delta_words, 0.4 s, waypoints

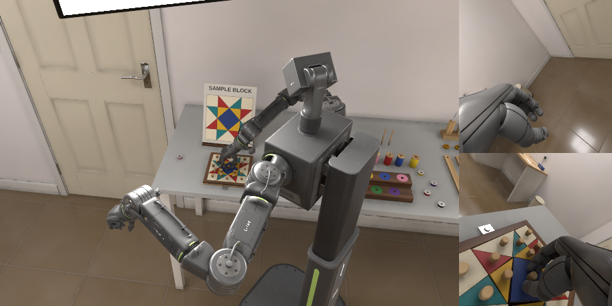R -14 1172 1285, 0 100 0, -99 0 -11, 15, tips 13 24 104, 19 50 105, 6 53 105, -8 35 49, -18 34 45. L -325 952 775, 0 100 0, 89 1 -45, 17, tips 13 -25 104, 20 -54 105, 5 -54 105, -8 -33 56, -18 -33 50. Base. Camera 1200, -1 65 76, 100 1 0

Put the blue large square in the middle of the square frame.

R up 16 tipaway 0 open 1t500501500i500502500m500501500r500500501l500499503 L right 0t500501500i500499500m500500500r500500500l500500500 B500500500
